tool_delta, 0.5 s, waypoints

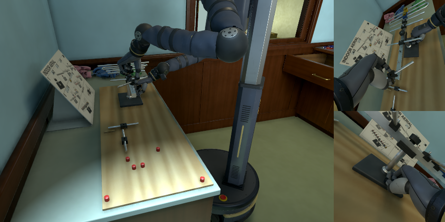R -178 507 1151, -34 93 -11, -90 -36 -25, 0, tips 34 67 99, 20 42 63, 5 40 64, -10 37 58, -22 37 54. L -146 315 890, 1 100 -1, 76 -1 -65, 9, tips 15 -29 124, 15 -61 125, 6 -45 63, -10 -42 56, -22 -42 51. Base. Camera 1298, 0 46 89, 100 1 0

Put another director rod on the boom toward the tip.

R496491513502498500500t499491508i500499501m500500500r500500500l500500501 L535441498501500543491t502485495i502513496m500500500r500500500l500500500 B500500500
